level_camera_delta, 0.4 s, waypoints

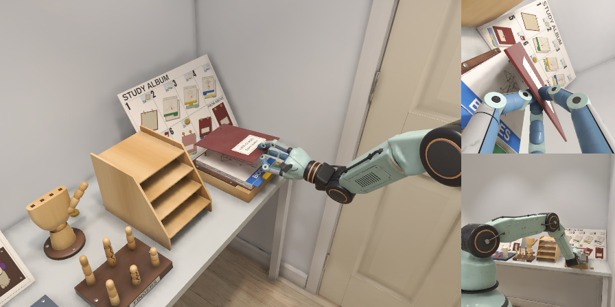R 99 593 838, -80 0 60, 51 -54 67, 0, tips 0 -8 144, 8 4 146, -6 1 145. Base. Camera 1482, 1 59 81, 100 -1 0

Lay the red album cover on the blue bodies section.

R500530500500500500523t500519488i472485477m527487477 B501500500
